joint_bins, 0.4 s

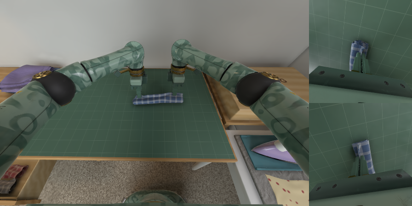R joints 87 11 -79 53 120 -117 -9, 596 -105 842, -17 1 -99, -99 0 17, 2. L joints 88 10 -82 57 122 -116 -6, 579 79 841, -17 0 -99, 99 -1 -17, 2. Torso joints 256. Base. Head 0 52. Camera 177 0 1284, 62 0 -78, 0 -100 0

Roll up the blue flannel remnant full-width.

127 125 129 121 126 129 124 4 127 125 129 119 126 129 122 3 128 128 128 128 128 128
